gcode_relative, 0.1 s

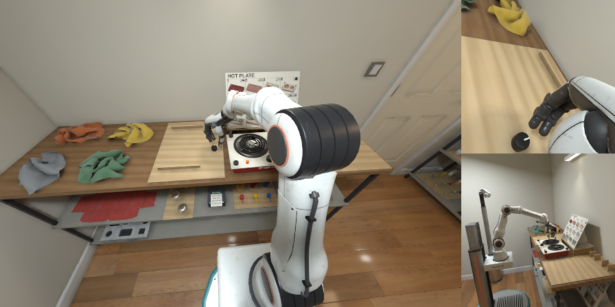R 664 173 78, 0 -2 -100, 77 64 -1, 43, tips 21 34 177, 34 99 178, 9 99 178, -14 57 93, -30 55 85. Base. Head -5 45. Camera 23 150 621, 70 -6 -71, -9 -100 0

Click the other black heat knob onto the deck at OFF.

G91 G1 X0.0 Y0.0 Z0.0 A0.0 B0.0 C0.0 S43.7
